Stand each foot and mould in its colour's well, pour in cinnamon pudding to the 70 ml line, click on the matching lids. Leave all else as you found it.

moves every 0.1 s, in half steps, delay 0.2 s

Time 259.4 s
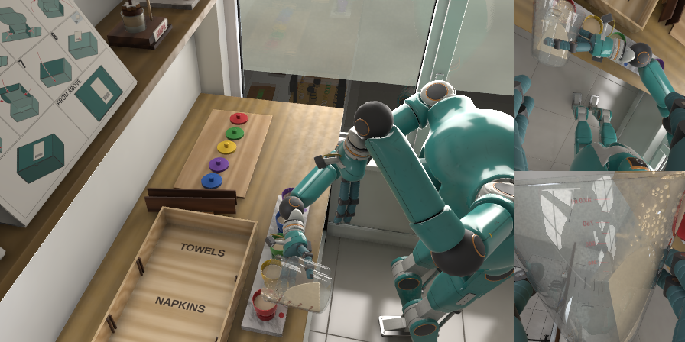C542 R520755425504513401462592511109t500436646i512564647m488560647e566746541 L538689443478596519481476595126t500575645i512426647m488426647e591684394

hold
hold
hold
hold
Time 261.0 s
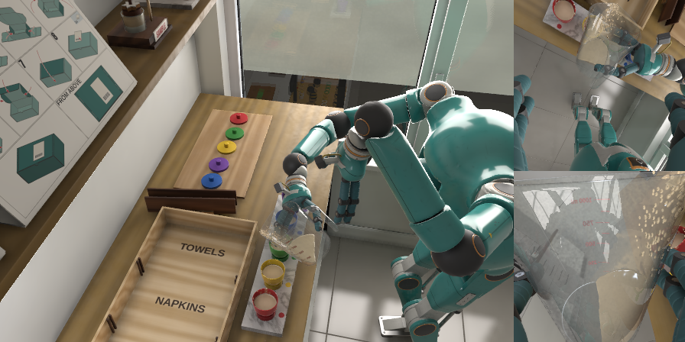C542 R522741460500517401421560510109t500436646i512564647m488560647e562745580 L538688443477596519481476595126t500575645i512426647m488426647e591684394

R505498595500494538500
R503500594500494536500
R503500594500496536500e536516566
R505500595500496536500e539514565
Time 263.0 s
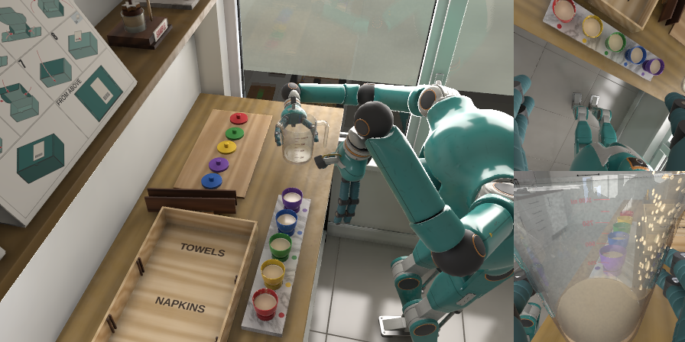C542 R527758569506513401400500494109t500436646i512564647m488560647e598754629 L538689443478596519481476595126t500575645i512426647m488426647e591684394

R501570503
R501554498
R499534497
R500516500
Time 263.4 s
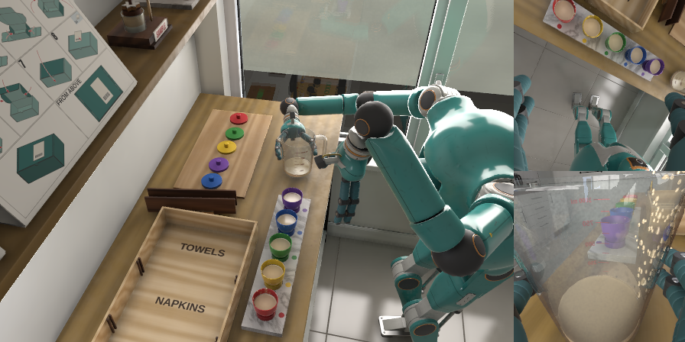C542 R527772570507513401400500493109t500436646i512564647m488560647e598759626 L538689443478596519481476595126t500575645i512426647m488426647e591684394

hold
hold
R500500500
Rt500520502i500484502m500484501
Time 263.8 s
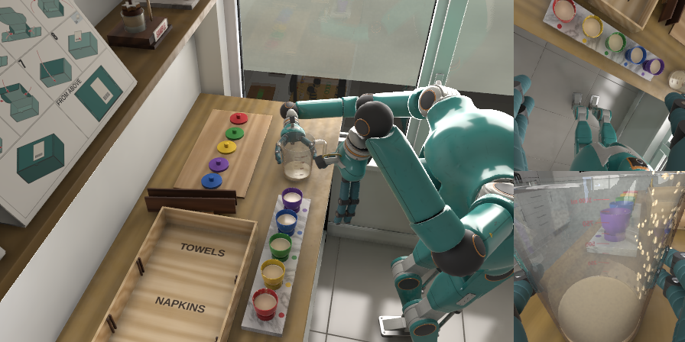C542 R527773570507513401400500493109t500436646i512564647m488560647e598760625 L539689443477596519481476595126t500575645i512426647m488426647e591684393

Rt500507501i500495501m500495501
R499498502t500499500i500501500m500501500
R499496502t500498500i500502500m500502500
Rt500497500i500503500m500503500
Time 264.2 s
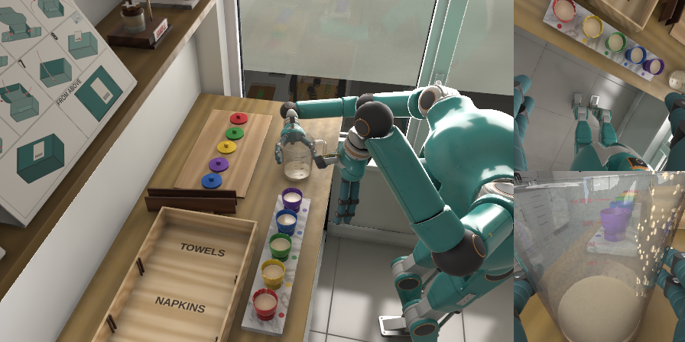C542 R527773570507514401400500493111t500435645i512565647m488561647e598760625 L538689443478596519481476595126t500575645i512426647m488426647e591684394

R498498499t500497500i500504500m500504500
R496500503t500494501i500507500m500509500
R498496521m500509500
R499492542t500495500m500507500
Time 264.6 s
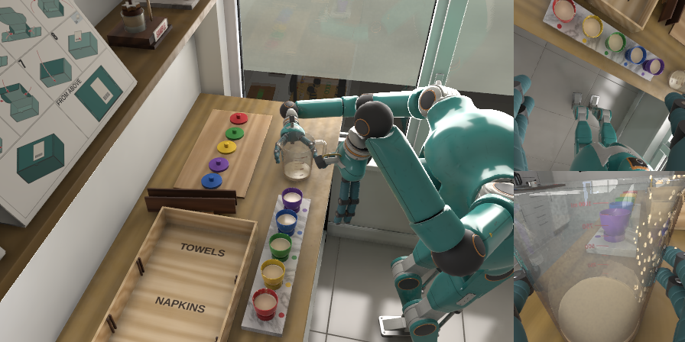C542 R527773570507514401400500493122t500430646i512571647m488567647e598760625 L539689443478596519481476595126t500575645i512426647m488426647e591684394

R496488561
R495484571
R496484570
R496488561
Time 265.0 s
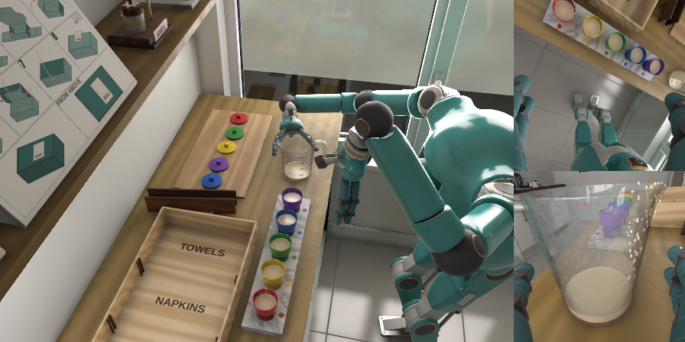C542 R526770584506513401400500493126t500425646i512574647m488574647e595756626 L538689443477596519481476595126t500575645i512426647m488426647e591684394

R498492535
hold
hold
hold
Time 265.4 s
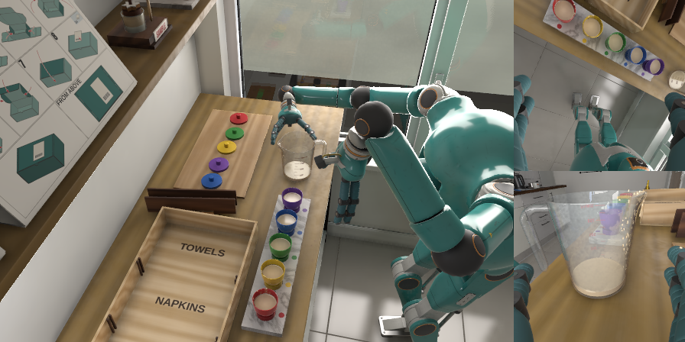C542 R525768591507514401400500493126t500425646i512574647m488574647e592752626 L538689443478596519481476595126t500575645i512426647m488426647e591684394

hold
hold
R498502499
hold
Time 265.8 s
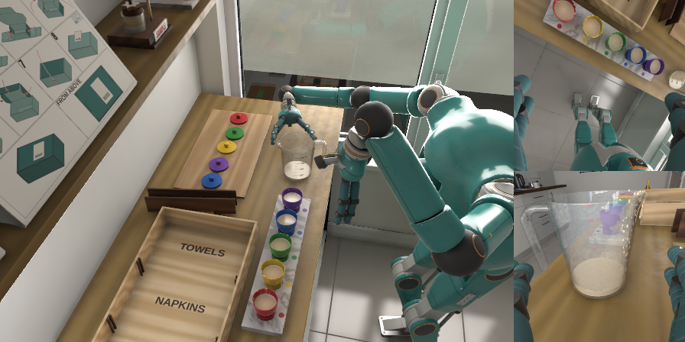C542 R525768591507514401400500493126t500425646i512574647m488574647e592752626 L538689443478596519481476595126t500575645i512426647m488426647e591684394

hold
hold
R500480500506500501500t500509500i500492500m500491500 L505494478501494503500e523492487
R502460501513500500500t500512500i500488500m500488500 L509488451503486504500e549482471
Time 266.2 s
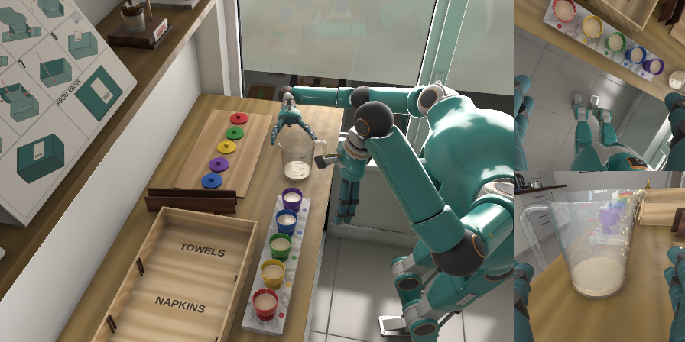C542 R525769591507514401400500493126t500425646i512574647m488574647e592752625 L538689443478596519481476595126t500575645i512426647m488426647e591684394

R503448499524500501500t500511499i500489499m500490499 L518482426504480505500e569478461
R501444498532500503500t500508499i500489499m500491499 L522480413504476506500e572486461
R500444500534500504500t500507500i500489500m500490500e511440531 L527480413505476507500e563498465
R500446500535500502500t500506500i500487500m500489500 L528484420504478506500
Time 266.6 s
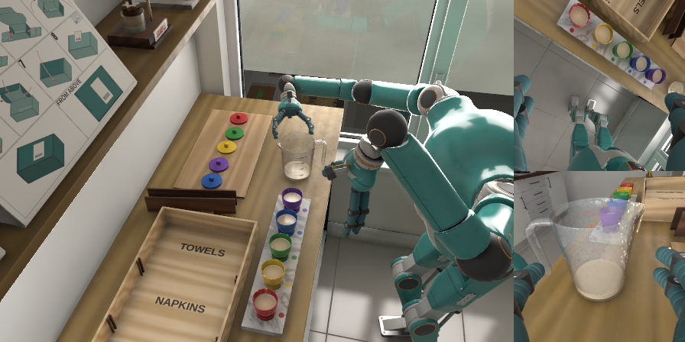C542 R525757590506534406400500493102t500439645i512558646m488559647e595745631 L542684426470594518467472590126t500575645i512426647m488426647e604680386

R498444499537500503500t500506500i500487500m500489500 L523486438502482505500
R498444499537500503500t500507500i500488500m500489500 L517490457503488504500
R499446497535500502500t500507500i500488500m500489500 L509496478502494501500
R499446497535500502500t500508500i500488500m500488500
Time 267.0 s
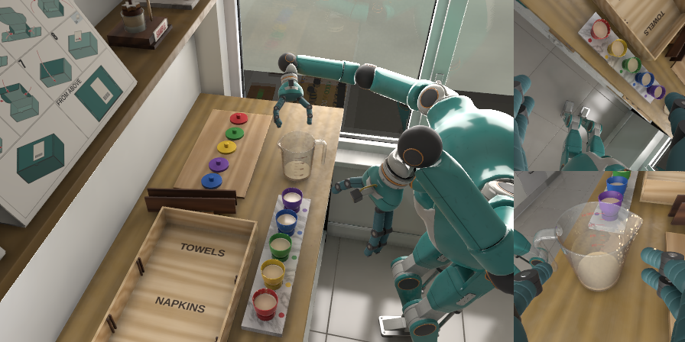C542 R525746590505558419400500493080t500447646i512543646m488546647e595731635 L547682413465592517458469585126t500575645i512426647m488426647e614681381

R498454499530500502500t500509500i500488500m500488500
R500464500524500501500t500509500i500488500m500488500
R500480500513500500500t500509500i500490500m500488500
R500492500t500511500i500495500m500494500
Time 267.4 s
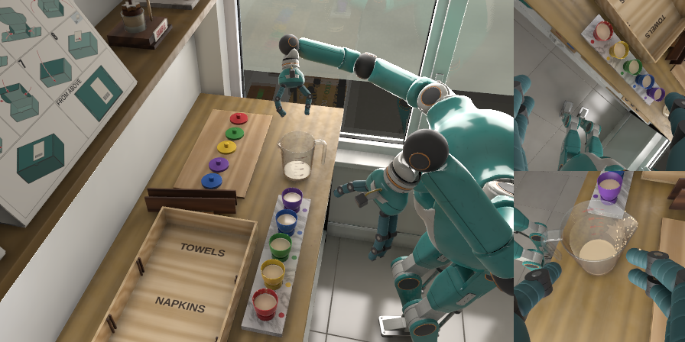C542 R525737590504574433400500493056t500457646i512529647m488532647e593722635 L547682413465592516457469585126t500575645i512426647m488426647e614682380

Rt500512500i500497500m500494500
Rt500512500
Rt500503499i500497499m500496499
Rt500510497i500491498m500490497
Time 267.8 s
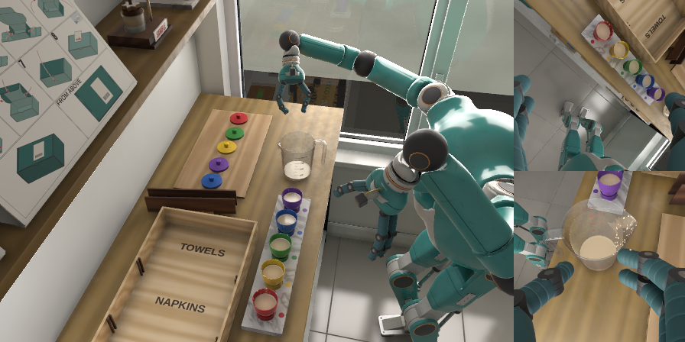C542 R525737591504575433400500493039t500469646i512525646m488525647e592721635 L547682413465592516457469585126t500575645i512426647m488426647e614682380

Rt500503499i500499500m500498499 B501500501
Rt500510498i500495499m500494499 B509501508
Rt500499501i500504501m500505501 L500500500 B523503521
B537505535
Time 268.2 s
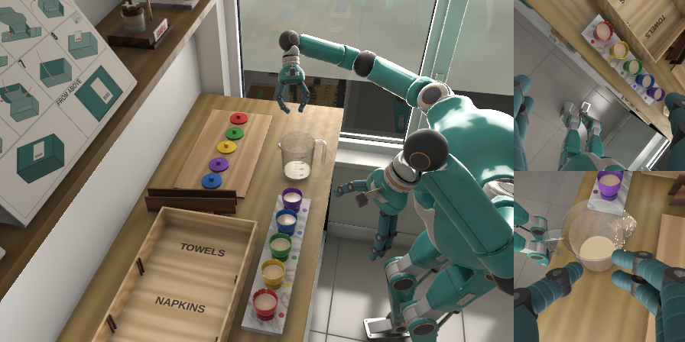C542 R524736589505574433400500492027t500476644i512520646m488520645e590721634 L547681412465592516456469585126t500575645i512426647m488426647e614682380

Rt500497502m500505501 B548506545
B555507551
B555507551
B549507546
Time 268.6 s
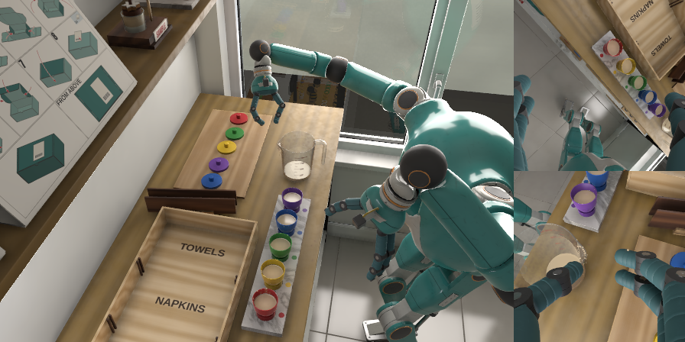C542 R490737564515574435403500478032t500475646i512523646m488524646e555721621 L539682393463592510444469577126t500575645i512426647m488426647e611682372

B539506537
B525503524
B510501510
hold
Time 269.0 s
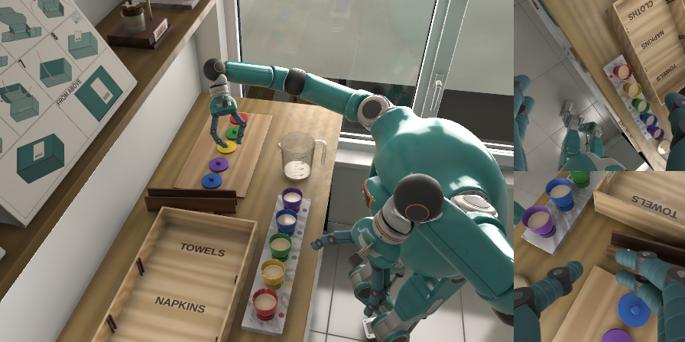C542 R470737545522575437405501468032t500475646i512524646m488524646e524721605 L535682379462592507437469571126t500575645i512426647m488426647e610682365

hold
hold
hold
hold
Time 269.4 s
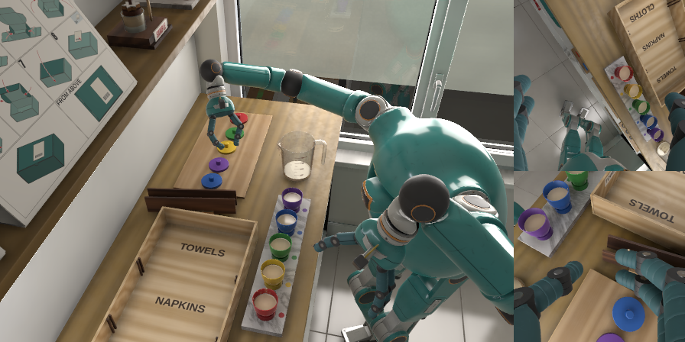C542 R471737546521574437405500468032t500475646i512524646m488524646e525721605 L537682380462592507437469571126t500575645i512426647m488426647e610681365

hold
hold
hold
hold
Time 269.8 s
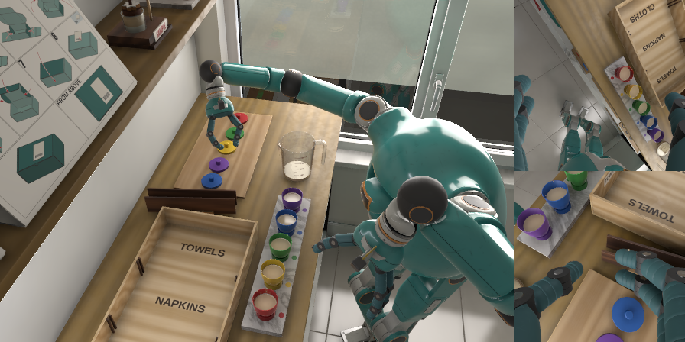C542 R471737545521574437405500468032t500475646i512524646m488524646e524721605 L537682379462592507437469571126t500575645i512426647m488426647e610682365

R491516504504500500500
R484532510510500503500
R478542511520502506500
R477544510527504509500
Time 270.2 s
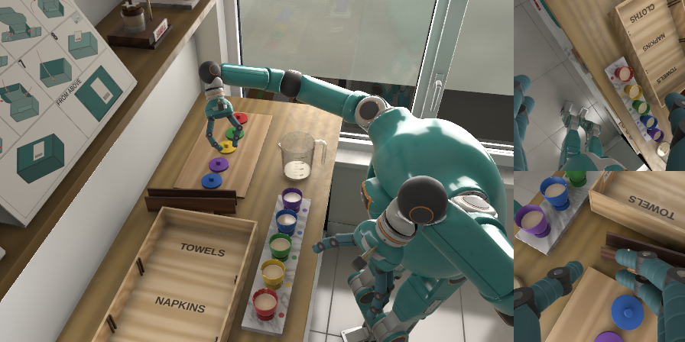C542 R469740546521577439405500468032t500475646i512524646m488524646e524722604 L537682379462592507437469571126t500575645i512426647m488426647e610682365

R475548510531504509500
R476550512533502510500
R475550514531502509500
R473550513531504509500
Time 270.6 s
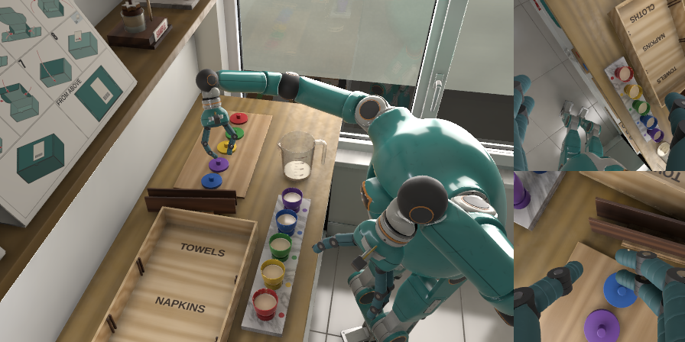C542 R463751549514590458404501471032t500475646i512524646m488524646e521722602 L537682379462592507437469571126t500575645i512426647m488426647e610682365

R474550511533504510500
R475550510531502509500
R477550510531504509500
R477548510529504508500
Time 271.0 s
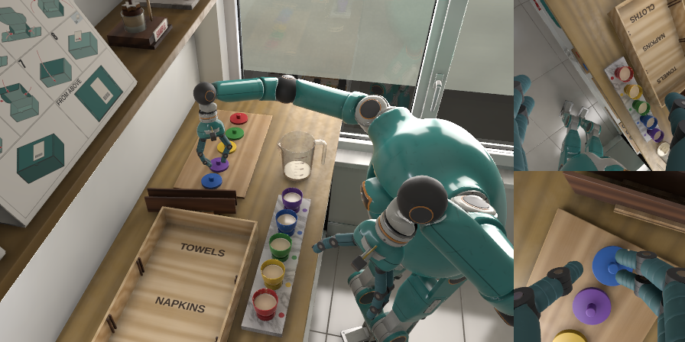C542 R457763553507598480404501473032t500475646i512524646m488524646e518723598 L537682379462592507437469571126t500575645i512426647m488426647e610681365

R479538510523502507500
R486528506517502506500
R494514504511500505500
R497504501504500502500
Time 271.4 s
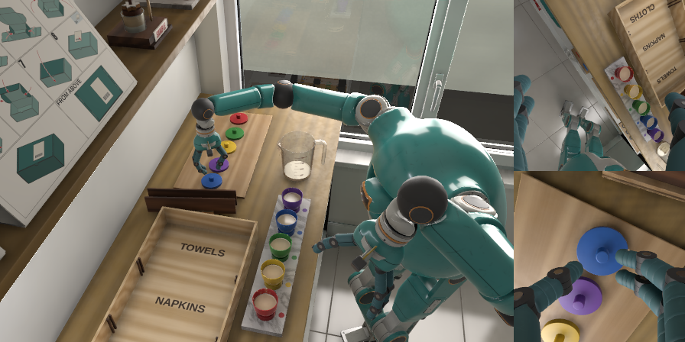C542 R452772555500600499403500476032t500475646i512524646m488524646e516725594 L537682379462592507437469571126t500575645i512426647m488426647e610682365

R500500500
hold
hold
hold
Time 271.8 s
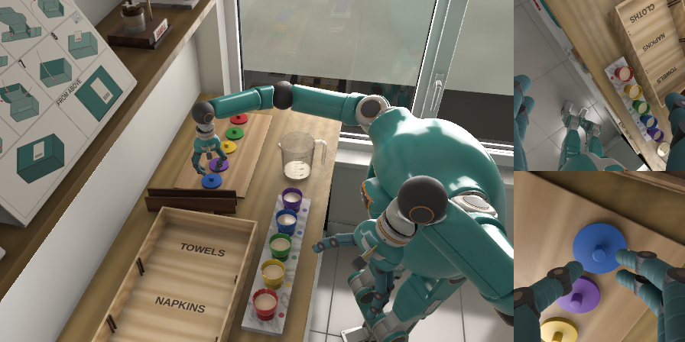C542 R452772555500600500403500476032t500475646i512524646m488524646e516725593 L537682379462592507437469571126t500575645i512426647m488426647e610681365

R502500501
hold
hold
hold
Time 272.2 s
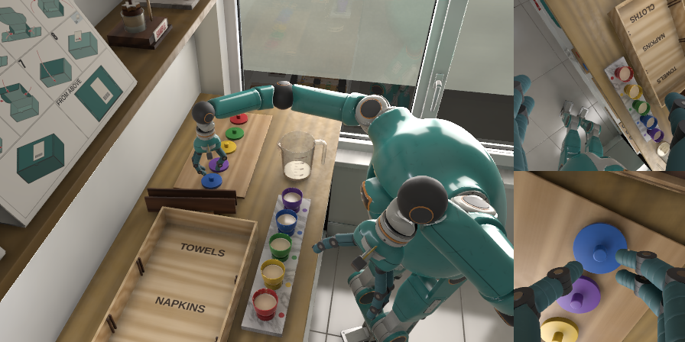C542 R453772555500600500403500476032t500475646i512524646m488524646e516725594 L537682379462592507437469571126t500575645i512426647m488426647e610682365

R501518503t500509500i500492500m500492500
R501534503t500513500i500489500m500489500
R500538500i500489500m500488500
R500532500i500495500m500495500
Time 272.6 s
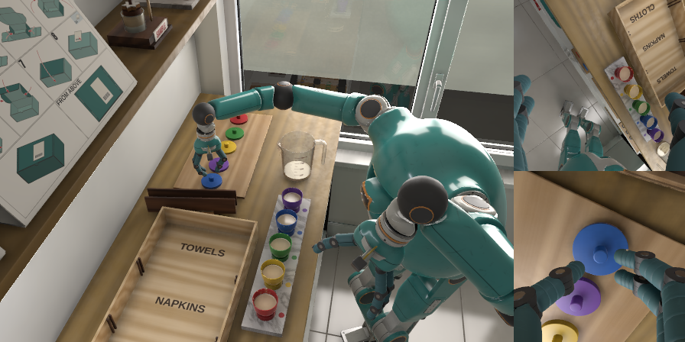C542 R453776555500600500403500476019t500482646i512518646m488518647e517727594 L537682379462592507437469571126t500575645i512426647m488426647e610682365

R500524500t500501499i500499500m500499500
R500514500t500505498i500498499m500498499
Rt500507497i500496498m500495498
Rt500508497i500495498m500494498
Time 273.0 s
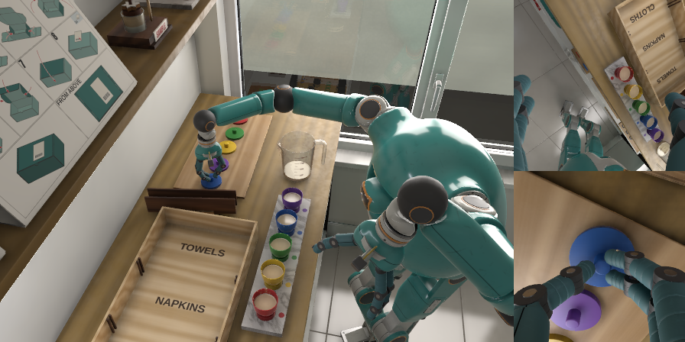C542 R453781555500600500403500476009t500487645i512513646m488514647e517729594 L537682379462592507437469571126t500575645i512426647m488426647e610681365

Ri500494498m500494498
Rt500508497m500493498
Rt500509497i500493498
Rm500492497
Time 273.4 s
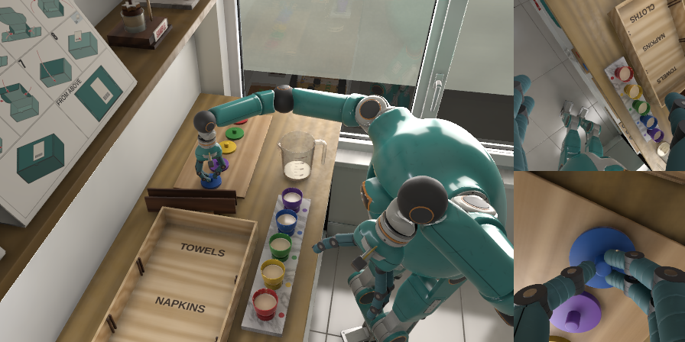C542 R453781555500600500403500476007t500489645i512513646m488513646e517729594 L537682379462592507437469571126t500575645i512426647m488426647e610682365

R500490500
R500472500
R505444496t500508497
R515426488t500506497i500495498m500494498e498462504
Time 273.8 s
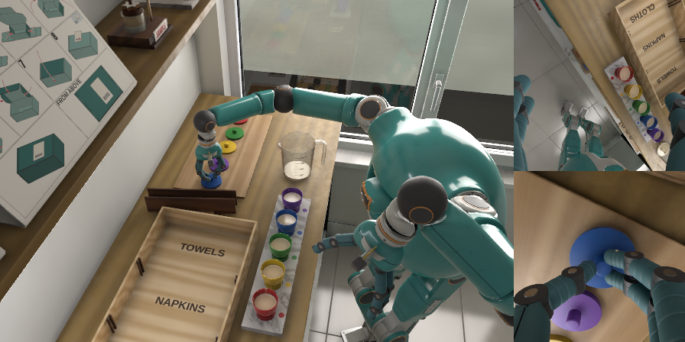C542 R453777555500600500403500476007t500489645i512513646m488513646e517728594 L537682379462592507437469571126t500575645i512426647m488426647e610682365

R533428472
R550440456
R563462443
R569480436t500507497i500494498e504480506
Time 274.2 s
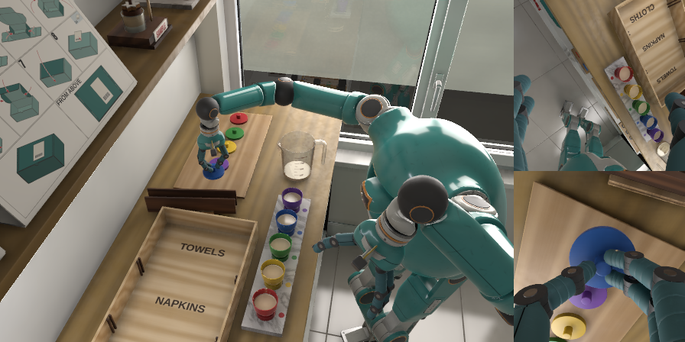C542 R460764549500600500403500476007t500488645i512513646m488513646e517722595 L537682379462592507437469571126t500575645i512426647m488426647e610681365

R575490433i500495498e501480503
R575494433t500508497i500494498m500493498
R575498433t500509496i500493497m500492497
R573496432t500508497i500494498m500493497e489488486
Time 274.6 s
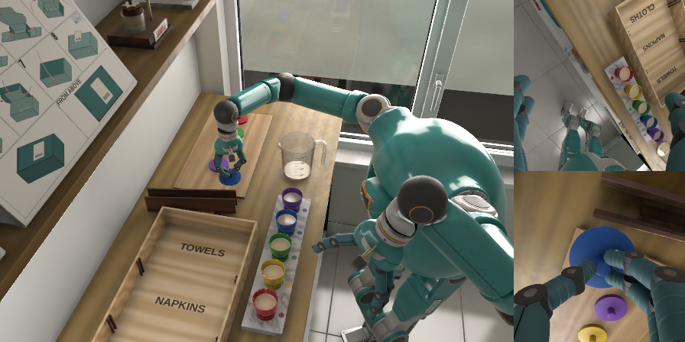C542 R476761535500600501403500476007t500488645i512513646m488513646e517719596 L537682379462592507437469571126t500575645i512426647m488426647e610681365

R575496433t500507498i500495498m500494498e486482479
R575496433t500508497i500494498
R576496431m500493498
R575496433498500499500t500507497i500495498m500494497e479486458
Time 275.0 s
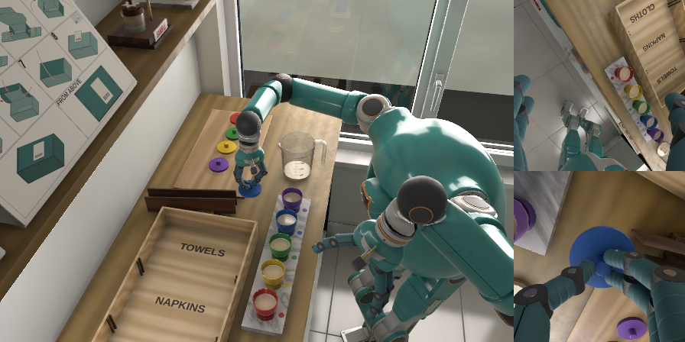C542 R493760520499600501403500476007t500488645i512513646m488513646e514717590 L537682379462592507437469571126t500575645i512426647m488426647e610682365

R573496436e480480456
R570496439e479492449
R558498449499500497500m500494498
R541498465
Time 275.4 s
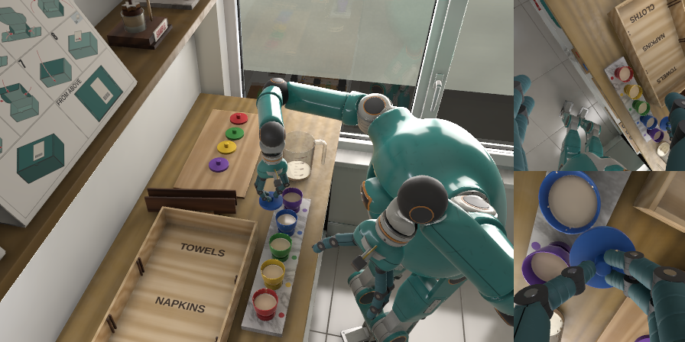C542 R509759506499600500403499476007t500489645i512513646m488513646e509715580 L537682379462592507437469571126t500575645i512426647m488426647e610681365

R521500481
R505500494
R500500500
hold
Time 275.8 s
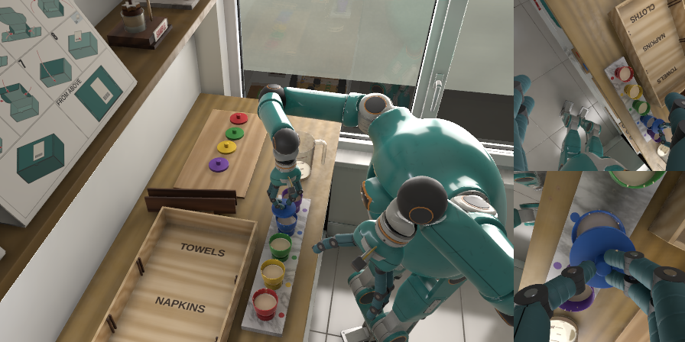C542 R515759501500600500403500476007t500489645i512513646m488513646e507716574 L537682379462592507437469571126t500575645i512426647m488426647e610681365

R501500498
R505506489497500501500
R510512480
R511516483
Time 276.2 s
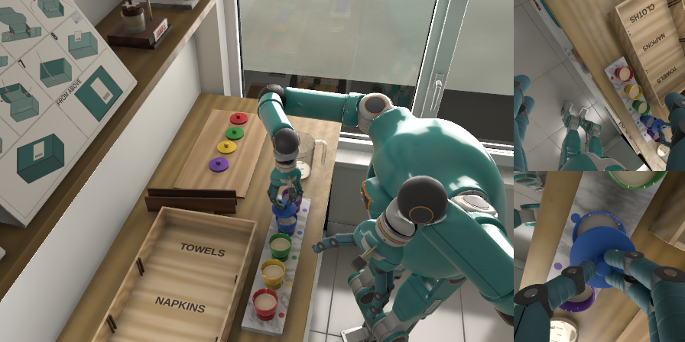C542 R515759500500600499403500476007t500489645i512513646m488513646e507716574 L537682379462592507437469571126t500575645i512426647m488426647e610681365

R506518488
R503520495
R500520500
R500518500
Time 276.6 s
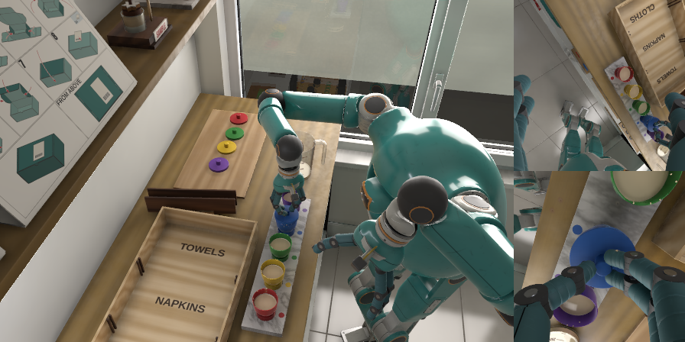C542 R517763497500600499403500476007t500489645i512513646m488513646e506719571 L537682379462592507437469571126t500575645i512426647m488426647e610681365

R500516500
Ri500494498m500493498
R500510500t500507497i500493498m500493497
Rt500509497m500492497
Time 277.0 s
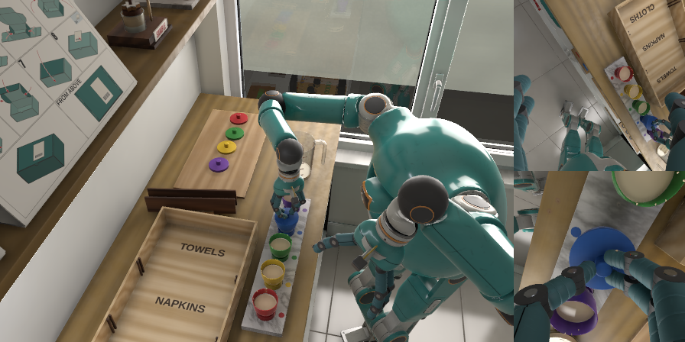C542 R517766497499600499403499476007t500489645i512513646m488513646e506720571 L537682379462592507437469571126t500575645i512426647m488426647e610681365

Ri500492497
Rt500507497i500495498m500494498
Rt500502499i500498499m500498499
R499506502500500500500t500499500i500501500m500501500
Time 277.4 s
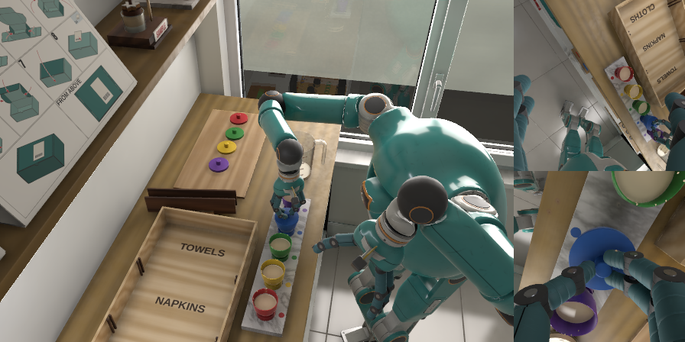C542 R517766497499600499403499476006t500489645i512512646m488512646e506720571 L537682379462592507437469571126t500575645i512426647m488426647e610681365

R499508502t500498500i500502500m500502500
R502508501t500497500i500504501m500504501
R502506501t500496499i500504500m500504500
R500508500t500488500i500511500m500511500
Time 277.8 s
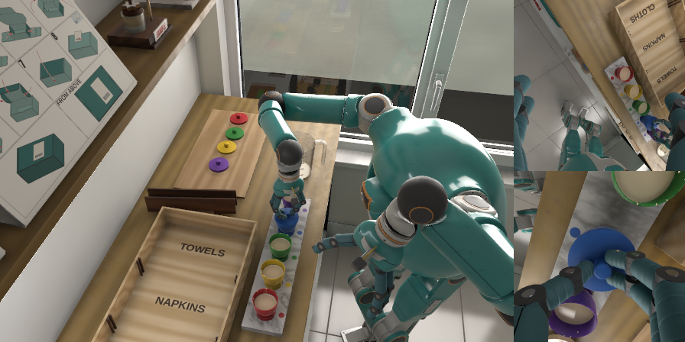C542 R517767497499600499403499476011t500487644i512515646m488515646e506720571 L537682379462592507437469571126t500575645i512426647m488426647e610681365

R500512500t500485501i500512501m500512501
R500516500t500485502i500512501m500513501
R499524502t500486503i500511502m500512502
R499530502t500487503i500510502m500511502
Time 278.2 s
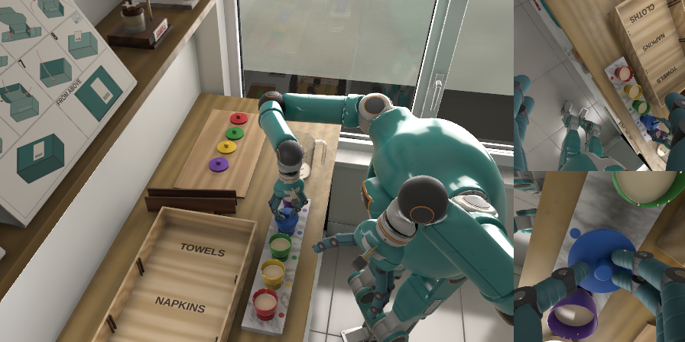C542 R517767497499600498403499476025t500480643i512521645m488521645e506721571 L537682379462592507437469571126t500575645i512426647m488426647e610681365

R501530503t500494502i500505502m500505502
R501530503t500500501i500499501m500499501
Rt500505500i500495500m500496500
Rt500506500i500494500m500495500
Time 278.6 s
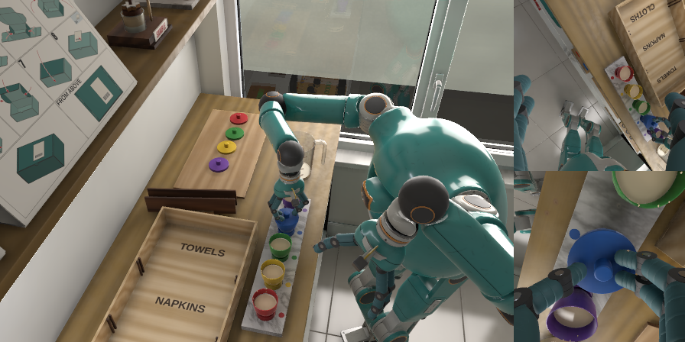C542 R517767497498600498403498476026t500479642i512523645m488523644e506721572 L537682379462592507437469571126t500575645i512426647m488426647e610681365

R501524503501500498500
R499494502t500502501i500497501m500497501
R495462506500500500500t500495502i500502501m500503502
R476448528t500489503i500508502m500508502
